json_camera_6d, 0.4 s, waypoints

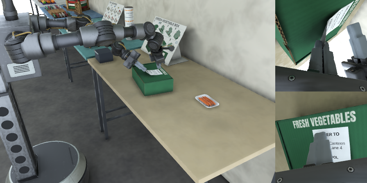R 127 -152 1436, 15 56 82, 32 76 -57, 0. L 40 -133 1426, 77 62 -11, 59 -77 -23, 0. Base. Camera 1517, -3 -87 -49
{"right": {"position": [0.127, -0.152, 1.436], "rotation": [0.935, -0.348, 0.061, 0.318, 0.755, -0.573], "gripper": 0.000}, "left": {"position": [0.040, -0.133, 1.426], "rotation": [0.225, -0.110, 0.968, 0.591, -0.775, -0.225], "gripper": 0.000}, "base": [0.000, 0.000, 0.000]}

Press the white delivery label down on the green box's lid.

{"right": {"position": [0.127, -0.130, 1.448], "rotation": [0.935, -0.349, 0.058, 0.317, 0.753, -0.577], "gripper": 0.000}, "left": {"position": [0.040, -0.133, 1.426], "rotation": [0.221, -0.114, 0.969, 0.586, -0.779, -0.225], "gripper": 0.000}, "base": [0.000, 0.000, 0.000]}
